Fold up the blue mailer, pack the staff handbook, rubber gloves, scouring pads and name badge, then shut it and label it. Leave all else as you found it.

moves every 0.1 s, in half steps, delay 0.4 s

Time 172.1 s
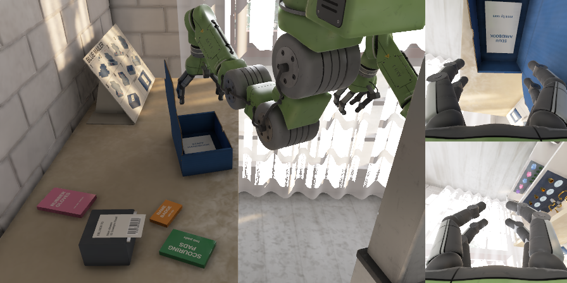C533 R610654532491595530404500471033t518475646i518525646m482525647r482476647e635620443 L487637538495599511403498475112t519564646i518436647m482437647r482564646e519594463

L475394533518482502500e486442521
L449410491517482504500e479470493
Re500498502 L430446441517482506500e477518461
L426484403513482507500
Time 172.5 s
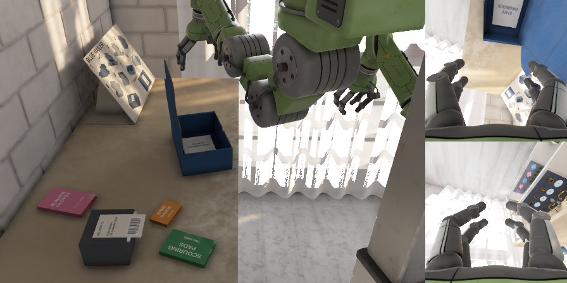C533 R610653532491595530404500471033t518475646i518525646m482525647r482476647e635620443 L488613554490597522407499464112t519564646i518436647m482437647r482564646e518577473

L426504384511482507500
L428502383508482508500
L433502382504484507500
L433500382502484507500
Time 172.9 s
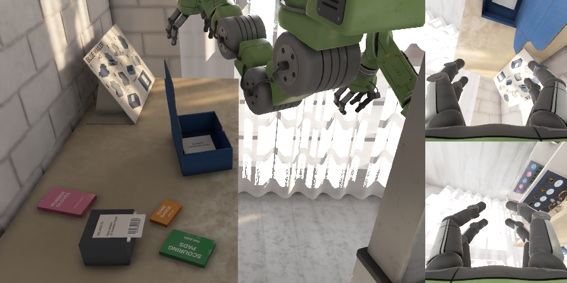C533 R610653532491595530404500471033t518475646i518525646m482525647r482476647e635620443 L474598546482593532413501451112t519564646i518436647m482437647r482564646e514579466

L433500382500482506500
L433500382500482506500
L433500382499482506500
L433500382499482506500
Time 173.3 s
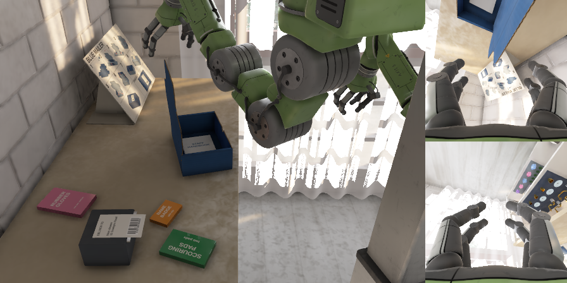C533 R610653532491595530404500471033t518475646i518525646m482525647r482476647e635620443 L459598522473590535420499440112t519564646i518436647m482437647r482564646e511589450

L433500382497482505500
L433500382495482505500
L433498382495482505500
L433498382495482503500
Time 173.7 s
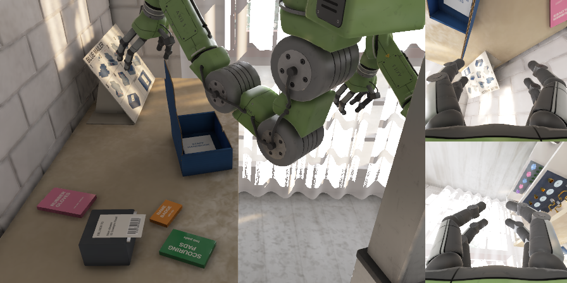C533 R610653532491595530404500471033t518475646i518525646m482525647r482476647e635620443 L447597501466588532427497432112t519564646i518436647m482437647r482564646e509593438

L432498384493482502500
L434496384494482500500
L434496386494482499500
L432498384494482499500
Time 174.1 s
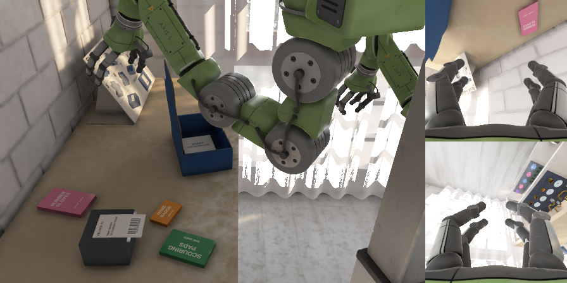C533 R610653532491595530404500471033t518475646i518525646m482525647r482476647e635620443 L432597476460588526437493423112t519564646i518436647m482437647r482564646e505594428

L432502386495482497500
L433508390495482497500
L439526408495484495500
L444552434498484493500
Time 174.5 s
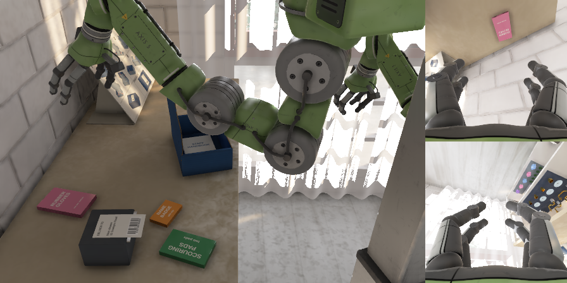C533 R610653532491595530404500471033t518475646i518525646m482525647r482476647e635620443 L418597451458589517447491416112t519564646i518436647m482437647r482564646e498591420

L459586481502482492500
L474612520504482491500
L484624546505484489500
L489624551503486488500
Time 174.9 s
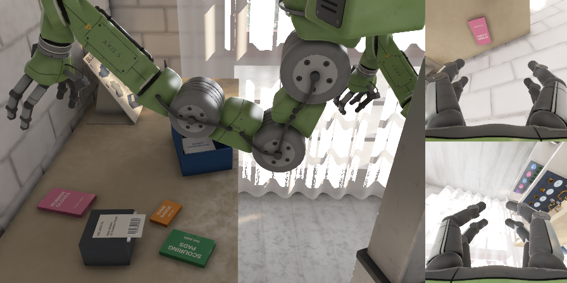C533 R610653532491595530404500471033t518475646i518525646m482525647r482476647e635620443 L404601430461591510457491410112t519564646i518436647m482437647r482564646e489590413

L491624553503486488500
L491624553503488488500
L489624553501494488500
L489624553497496487500
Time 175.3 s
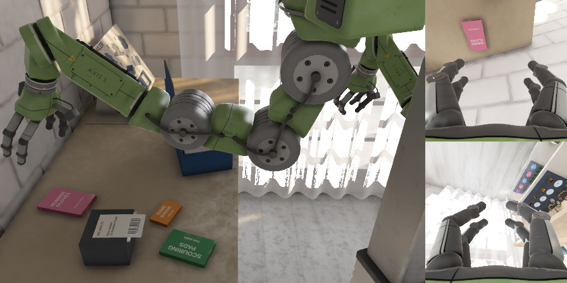C533 R610653532491595530404500471033t518475646i518525646m482525647r482476647e635620443 L397624434467594508467497406112t519564646i518436647m482437647r482564646e487599416

L490624555497498489500
L491620553497500489500
L493600544498502491500
L496568532500500494500
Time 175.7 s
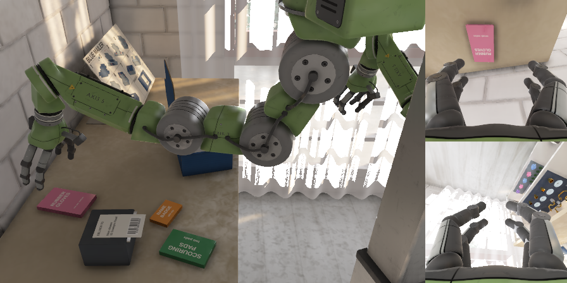C533 R610653532491595530404500471033t518475646i518525646m482525647r482476647e635620443 L395651444477597506474500403112t519564646i518436647m482437647r482564646e482603422

L501536519499500498500
hold
hold
hold
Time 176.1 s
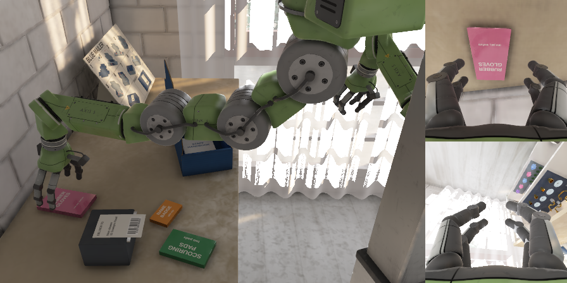C533 R610653532491595530404500471033t518475646i518525646m482525647r482476647e635620443 L392676454487599504475500403112t519564646i518436647m482437647r482564646e473599428

hold
hold
hold
L504496501
